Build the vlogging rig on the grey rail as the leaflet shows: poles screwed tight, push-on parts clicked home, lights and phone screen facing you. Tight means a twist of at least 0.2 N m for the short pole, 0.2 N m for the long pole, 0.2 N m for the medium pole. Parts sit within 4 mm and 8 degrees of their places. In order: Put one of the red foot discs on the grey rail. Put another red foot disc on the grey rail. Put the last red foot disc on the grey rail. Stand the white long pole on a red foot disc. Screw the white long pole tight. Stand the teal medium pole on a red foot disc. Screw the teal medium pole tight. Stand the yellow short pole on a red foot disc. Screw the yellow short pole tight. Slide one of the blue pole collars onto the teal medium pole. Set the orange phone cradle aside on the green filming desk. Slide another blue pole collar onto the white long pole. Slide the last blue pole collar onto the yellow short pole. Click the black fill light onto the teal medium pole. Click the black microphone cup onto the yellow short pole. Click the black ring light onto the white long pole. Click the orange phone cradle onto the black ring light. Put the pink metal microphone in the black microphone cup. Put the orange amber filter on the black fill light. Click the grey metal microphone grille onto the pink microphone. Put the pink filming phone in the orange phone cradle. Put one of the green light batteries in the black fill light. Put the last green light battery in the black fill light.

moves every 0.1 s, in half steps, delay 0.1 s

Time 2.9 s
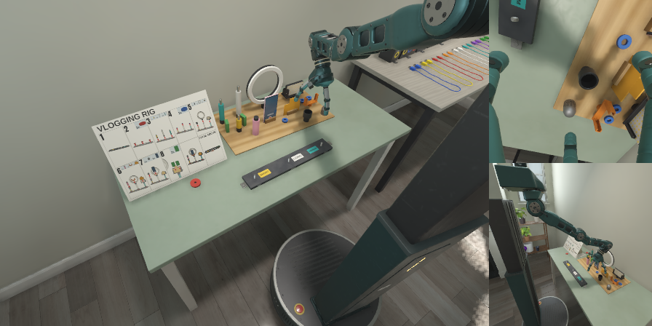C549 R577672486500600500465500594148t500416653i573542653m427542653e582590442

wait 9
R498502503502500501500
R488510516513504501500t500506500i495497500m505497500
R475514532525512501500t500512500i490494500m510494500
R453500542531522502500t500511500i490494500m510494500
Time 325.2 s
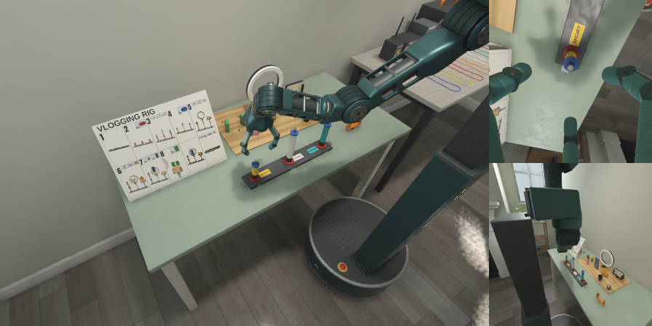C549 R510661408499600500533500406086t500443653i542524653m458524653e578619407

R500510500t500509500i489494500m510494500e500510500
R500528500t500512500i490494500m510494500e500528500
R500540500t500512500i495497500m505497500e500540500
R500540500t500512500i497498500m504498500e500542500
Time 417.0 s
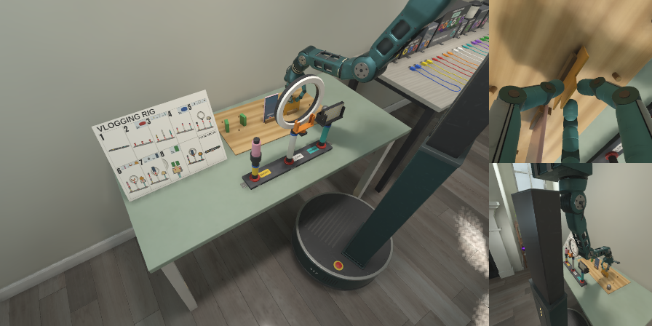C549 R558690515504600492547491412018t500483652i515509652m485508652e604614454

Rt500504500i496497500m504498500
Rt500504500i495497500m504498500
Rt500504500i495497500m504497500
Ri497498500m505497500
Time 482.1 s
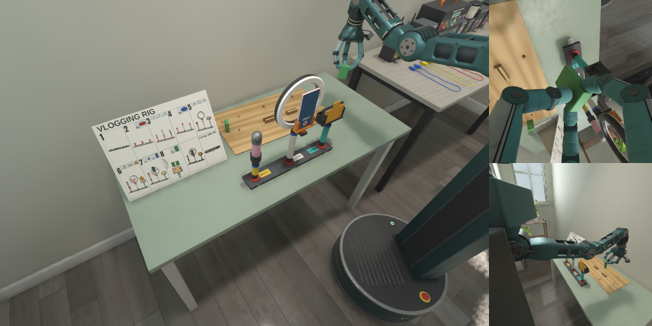C549 R600638496492589455484454413022t500493645i522513652m478513651e633594451

R457504440498468500500t500502499i475486486m525486486
R451504431498462500500t500505497i471483482m529483483
R452506429498462498500t500506496i470483481m530483481
R452506427498462500500t500504498m530483482
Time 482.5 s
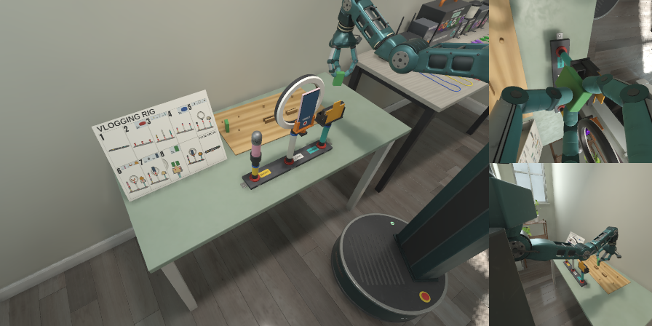C549 R592639483503588453506453412021t500495643i522513652m478513651e628601445

R452506427498462500500t500500501i472484483m528484483
R452508427498462500500t500498502m527484484
R452510427500462500500t500497502i474485485m526485485
R457516432500464502500t500496502i476486487m524486487
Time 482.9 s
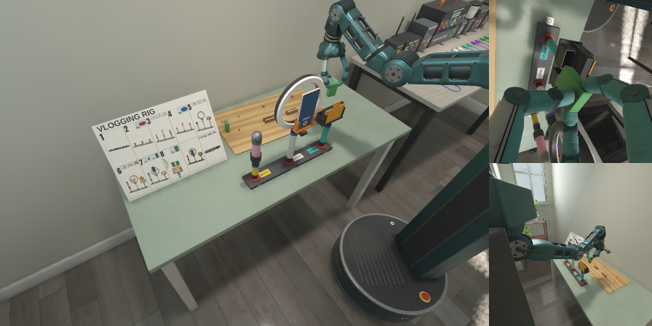C549 R581641467517588456531453417020t500496643i522513652m478513651e620606435

R465524442498470502500t500496502i478487488m522487488
R477530463498482500500i479488489m521488489
R491534484500492500500i478487488m522487488
R499526496t500502499i476486486m524486487
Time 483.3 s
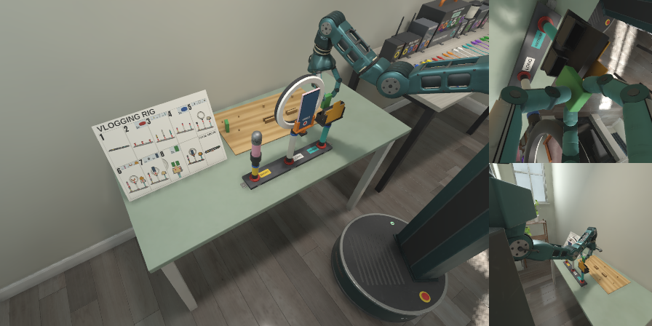C549 R575646456525588460546452425023t500492645i522513652m478513651e615611427

Rt500503498i474485485m526485485
hold
hold
R500506500t500499500i475486486m525486486
R500512500500500502500
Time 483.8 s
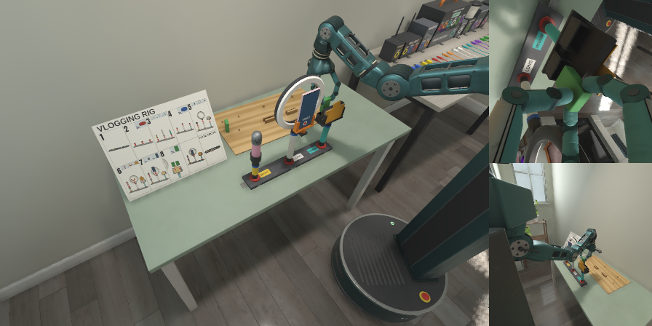C549 R575649456525588460546453425021t500494644i522513652m478513651e616613426

R500512500t500500501i474485485
R500510500t500502499i472484483m528484483
R500510500t500504498i471483482m529483482
R500510500t500502499i472484483m528484483
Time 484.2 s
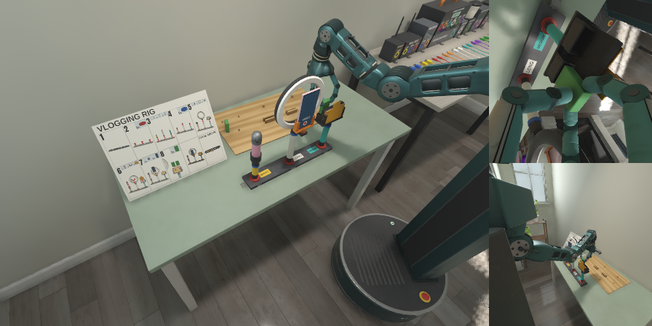C549 R575651456524588460547453425021t500494644i522513652m478513651e617614426

R500506500t500499500i473485484m526485484
Rt500497502i475486486m525486486
Rt500496502i476486487m523486487
Rm524486487
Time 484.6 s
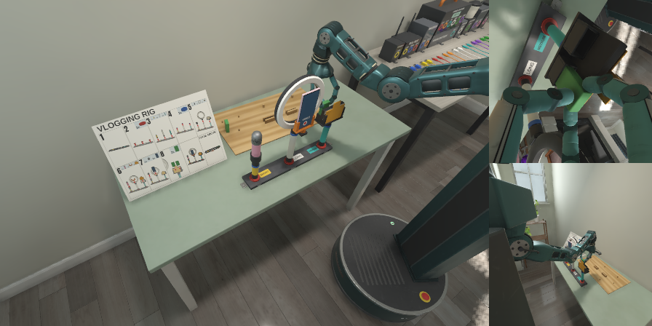C549 R575653456524588460547453425021t500494644i522513652m478513651e617614426

R500502500t500499500i475486486
R500512500t500502499i474485485m526485485
R500524498t500504498i472484483m528484483
R500528498t500504498i471483482m529483482
R500522500
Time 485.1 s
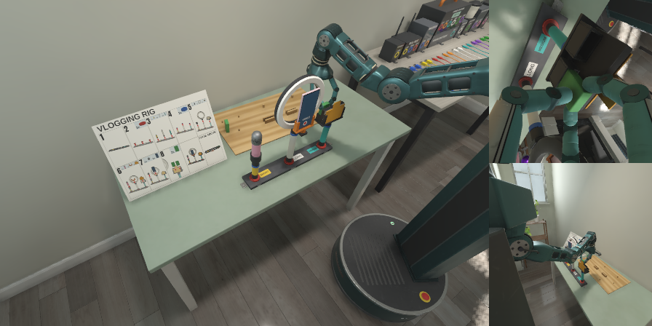C549 R575655456524588460547453425021t500494644i522513652m478513651e617615425

R500512500t500499500i473484484m527484484
Rt500497502i475485486m525485486
Rt500496502i476486487m524486487
hold
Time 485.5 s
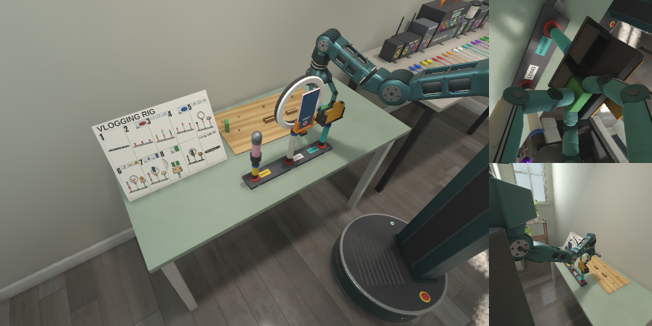C549 R575658456524588460547453425021t500495643i522513652m478513651e618616425

hold
Rt500495503i482489491m518489491
Rt500486506i494496498m506496498
Rt500480507i503502500m497501500
Rt500483505i504502501m497502501
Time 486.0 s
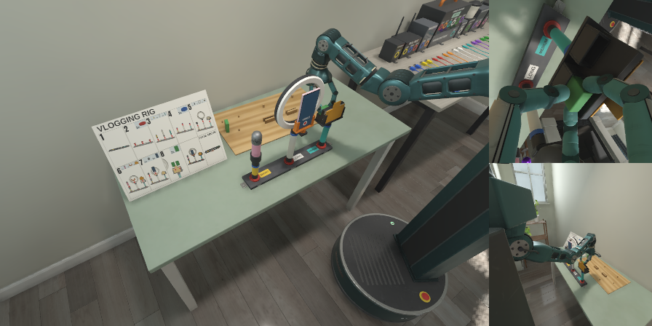C549 R575658456524588460547453425027t500487647i522513652m477513652e618616425

Ri504502501m497502501
R500498500
R500480500
R502462500
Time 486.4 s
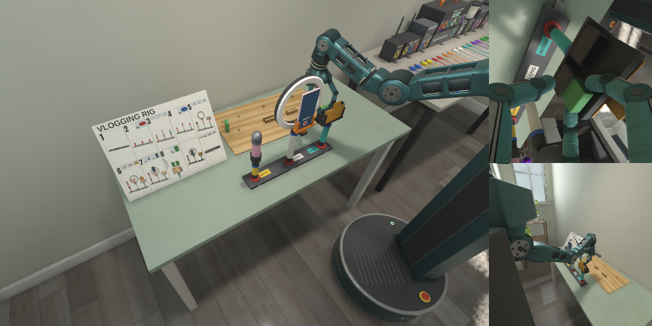C549 R575658456525588460547453425042t500471652i525514652m474515653e618616425

R502452498i502501500
R502450500t500497500i503502500m498501500
R506456511500504500500t500493500i505503500m495503500
R513460525500506500500t500494500
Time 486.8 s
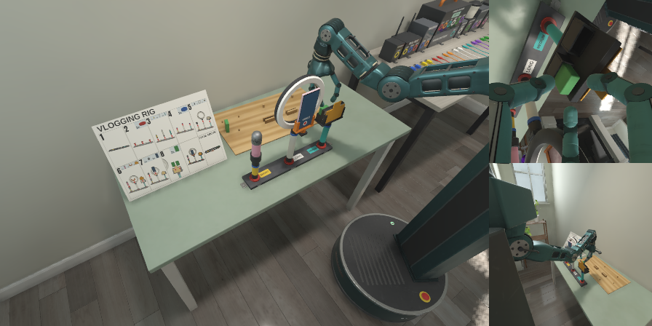C549 R575649456524588460547453425045t500470652i527516653m473515653e616613426

R526458544498510498500
R536454561498514498500
R546454571500518500500
R550454574500518500500
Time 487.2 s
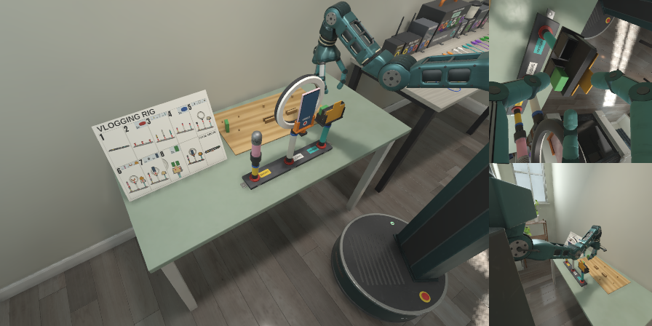C549 R580640465522588458540452422056t500464652i531518653m469518653e618606433

R552456574500520500500
R552458574500520500500
R550460572500518500500
R548462565502516500500
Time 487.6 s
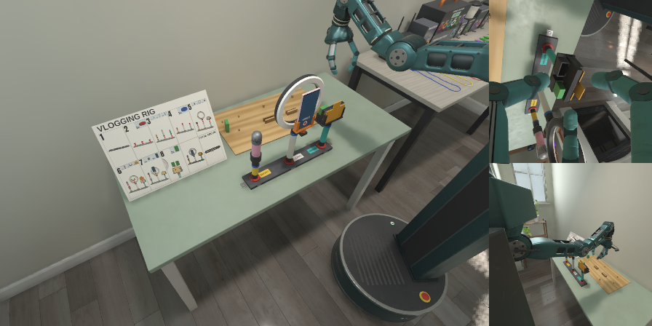C549 R593629484514588454527452416056t500464652i531518653m469518653e626592447

R538472551502514500500
R529480537502510500500
R515488517
hold
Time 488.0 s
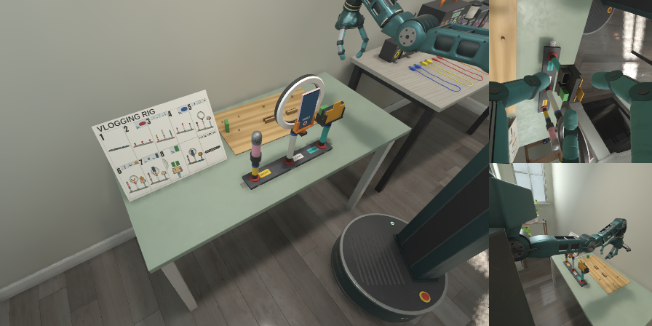C549 R600623493510588454520453414056t500464652i531518653m469518653e629585451

hold
hold
hold
R500500500500502500500
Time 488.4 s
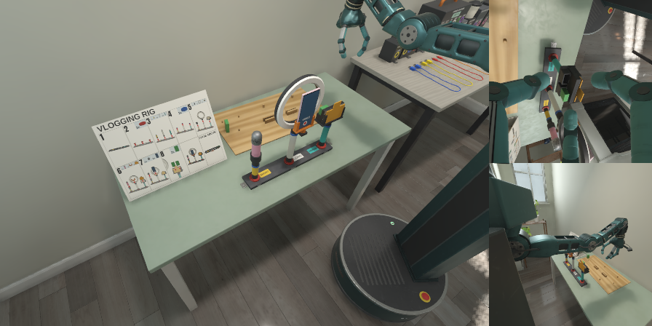C549 R600623494510588454519453414056t500464652i532518653m469518653e630585451

B503500503
B511500514
B522501529
R488502497 B533501542
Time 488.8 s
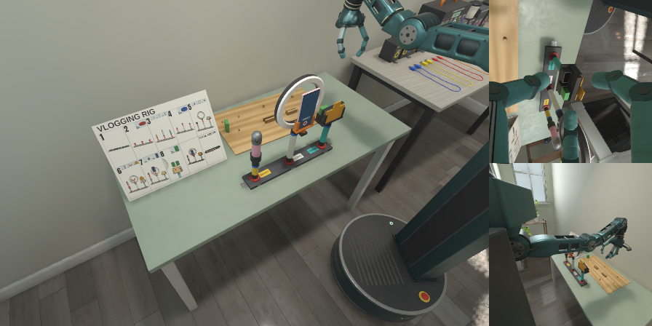C549 R597623493510588454520453414056t500464652i532518653m469518653e627585450

R485504494500498498500 B542502552
R489502495 B549503562
B554503568
B555503569
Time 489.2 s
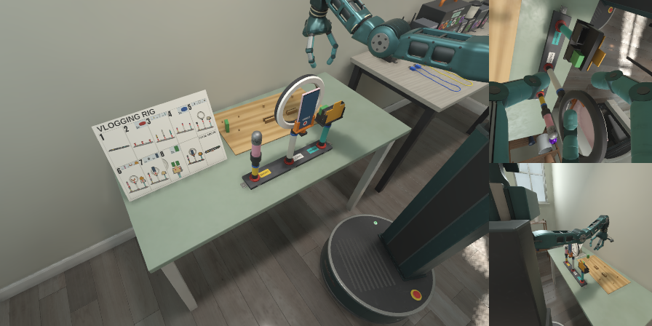C549 R562623474517588456534453419056t500464652i532518653m469518653e599585437

B554503569
B550503565
B544503557
B536502546
